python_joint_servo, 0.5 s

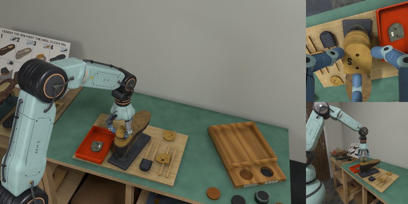R joints 41 13 102 7 57 -71, 343 -296 192, 0 -1 -100, 89 45 0, 52, tips 0 -32 146, 29 17 146, -30 18 146. Torso joints 239. Base. Camera -627 -305 1141, 77 -8 -63, -5 -100 7
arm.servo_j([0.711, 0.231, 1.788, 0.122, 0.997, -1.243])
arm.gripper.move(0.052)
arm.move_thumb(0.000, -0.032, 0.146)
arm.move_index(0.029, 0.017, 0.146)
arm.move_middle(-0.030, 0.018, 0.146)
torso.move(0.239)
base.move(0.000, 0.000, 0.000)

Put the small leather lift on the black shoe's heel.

arm.servo_j([0.713, 0.235, 1.803, 0.128, 0.978, -1.296])
arm.gripper.move(0.037)
arm.move_thumb(0.000, -0.025, 0.144)
arm.move_index(0.022, 0.011, 0.144)
arm.move_middle(-0.023, 0.013, 0.144)
